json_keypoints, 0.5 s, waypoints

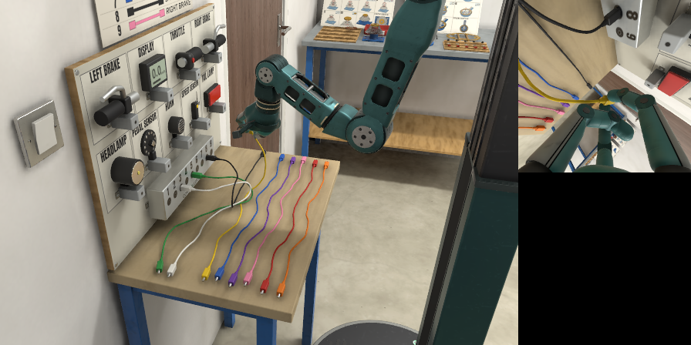R 473 -152 970, 46 -58 -68, 34 -59 73, 21, tips 0 29 106, 12 7 151, -12 7 151. Base. Camera 116 970 1511, 25 -83 -50, -96 -29 0
{"arm": {"points": [417.9, -82.5, 1051.4, 465.7, -139.8, 955.2, 479.6, -164.2, 985.5], "thumb": [0.0, 29.1, 105.7], "index": [12.1, 7.0, 151.1], "middle": [-12.0, 6.9, 151.4]}, "base": [0.0, 0.0, 0.000]}

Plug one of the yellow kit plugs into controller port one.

{"arm": {"points": [414.7, 56.9, 1054.6, 492.7, 31.7, 966.0, 508.6, 24.0, 986.2], "index": [-0.7, -0.9, 143.3], "middle": [0.8, -0.9, 143.5]}, "base": [0.1, 0.0, 0.000]}
